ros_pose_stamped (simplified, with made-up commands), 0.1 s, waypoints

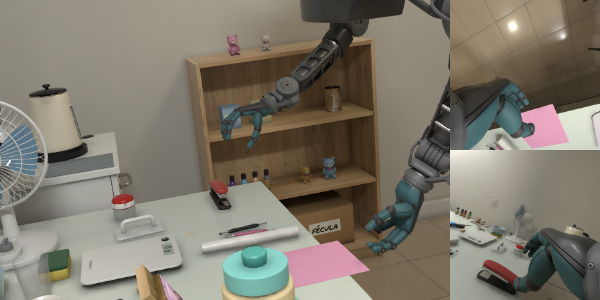R 266 -171 173, 48 33 -81, 86 2 51, 55, tips 15 12 124, 21 82 125, 4 82 125, -13 82 122. L 109 360 63, 96 14 -26, 21 26 94, 41, tips 15 -21 124, 23 -76 125, 6 -76 125, -10 -40 65. Base. Camera 567 1356 583, -16 -95 -27, -97 20 -11
right_pose: {position: {x: 0.2660, y: -0.1708, z: 0.1731}, orientation: {x: 0.632, y: 0.712, z: 0.296, w: 0.072}}
right_gripper: {position: 0.0551}
right_thumb: {thumb_x: 0.0147, thumb_y: 0.0121, thumb_z: 0.1240}
right_index: {index_x: 0.0212, index_y: 0.0823, index_z: 0.1254}
right_middle: {middle_x: 0.0037, middle_y: 0.0821, middle_z: 0.1249}
right_ring: {ring_x: -0.0129, ring_y: 0.0824, ring_z: 0.1218}
left_pose: {position: {x: 0.1089, y: 0.3601, z: 0.0632}, orientation: {x: 0.447, y: 0.655, z: 0.415, w: 0.447}}
left_gripper: {position: 0.0406}
left_thumb: {thumb_x: 0.0152, thumb_y: -0.0207, thumb_z: 0.1242}
left_index: {index_x: 0.0235, index_y: -0.0764, index_z: 0.1251}
left_middle: {middle_x: 0.0065, middle_y: -0.0761, middle_z: 0.1250}
left_ring: {ring_x: -0.0099, ring_y: -0.0402, ring_z: 0.0652}
base: {forward: 0.0000, left: 0.0000, turn_left: 0.000}

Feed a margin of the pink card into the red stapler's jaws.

right_pose: {position: {x: 0.2667, y: -0.1708, z: 0.1733}, orientation: {x: 0.632, y: 0.711, z: 0.299, w: 0.070}}
right_gripper: {position: 0.0554}
right_thumb: {thumb_x: 0.0147, thumb_y: 0.0118, thumb_z: 0.1240}
right_index: {index_x: 0.0211, index_y: 0.0822, index_z: 0.1247}
right_middle: {middle_x: 0.0037, middle_y: 0.0823, middle_z: 0.1250}
right_ring: {ring_x: -0.0129, ring_y: 0.0826, ring_z: 0.1218}
left_pose: {position: {x: 0.1086, y: 0.3570, z: 0.0432}, orientation: {x: 0.543, y: 0.544, z: 0.435, w: 0.469}}
left_gripper: {position: 0.0397}
left_thumb: {thumb_x: 0.0153, thumb_y: -0.0232, thumb_z: 0.1236}
left_index: {index_x: 0.0235, index_y: -0.0753, index_z: 0.1256}
left_middle: {middle_x: 0.0065, middle_y: -0.0742, middle_z: 0.1254}
left_ring: {ring_x: -0.0099, ring_y: -0.0402, ring_z: 0.0654}
base: {forward: -0.0001, left: 0.0001, turn_left: 0.001}
